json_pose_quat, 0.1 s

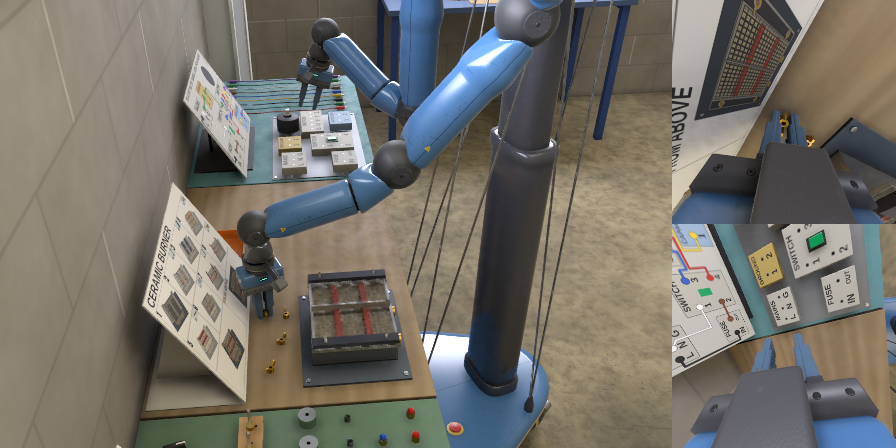R 272 -487 1051, 18 -24 -95, -87 41 -27, 29. L 584 84 835, 0 -1 -100, -100 -7 0, 13. Base. Camera 825 1230 1841, -29 -78 -56, -93 36 -2
{"right": {"position": [0.272, -0.487, 1.051], "rotation": [0.011, -0.520, 0.841, -0.151], "gripper": 0.029}, "left": {"position": [0.584, 0.084, 0.835], "rotation": [0.003, 0.730, -0.684, 0.001], "gripper": 0.013}, "base": [0.000, 0.000, 0.000]}

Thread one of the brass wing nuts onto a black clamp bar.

{"left": {"position": [0.585, 0.084, 0.841], "gripper": 0.000}}
